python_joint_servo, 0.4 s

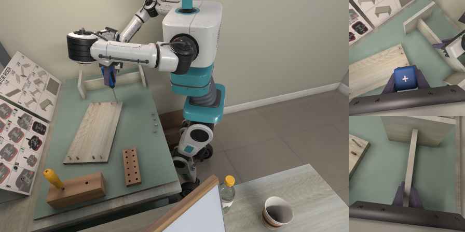R joints 93 20 -127 76 -89 37 30, 596 -104 799, 30 17 -94, 50 -87 0, 16. L joints 106 27 -109 110 81 -72 85, 478 84 953, 31 1 -95, 1 -100 0, 42. Torso joints 378. Base. Camera -105 863 1534, 20 -69 -69, -97 -25 -4
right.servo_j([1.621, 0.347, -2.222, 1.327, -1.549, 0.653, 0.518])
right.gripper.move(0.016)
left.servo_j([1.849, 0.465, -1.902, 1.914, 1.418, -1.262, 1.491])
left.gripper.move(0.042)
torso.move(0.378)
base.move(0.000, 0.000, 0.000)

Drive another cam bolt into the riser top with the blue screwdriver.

right.servo_j([1.618, 0.349, -2.215, 1.321, -1.535, 0.656, 0.500])
right.gripper.move(0.000)
left.servo_j([1.822, 0.464, -1.921, 1.910, 1.390, -1.240, 1.492])
left.gripper.move(0.032)
torso.move(0.377)
